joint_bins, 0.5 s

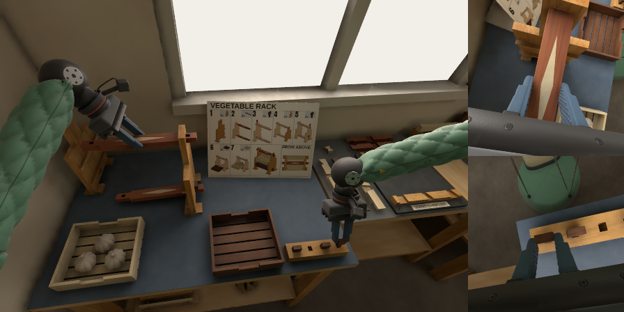R joints 103 37 -122 120 -61 69 73, 532 -99 67, -50 5 -87, 11 99 0, 25. L joints 71 57 -51 84 105 -100 -65, 834 448 292, -3 -49 -87, -100 7 0, 37. Torso joints 642. Camera 327 294 711, 67 -17 -72, -22 -98 2

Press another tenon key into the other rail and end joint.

147 120 140 122 150 130 154 0 128 128 128 128 128 128 128 0 127
